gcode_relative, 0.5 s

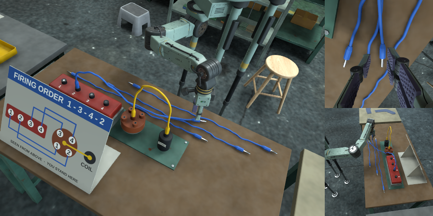R 450 526 930, -7 3 -100, -43 -91 0, 32. Base. Camera 940 1063 1742, -33 -56 -76, -92 36 13

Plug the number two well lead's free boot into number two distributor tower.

G91 G1 X-5.8 Y-9.3 Z-20.6 A-0.3 B-0.4 C-0.5 S26.6
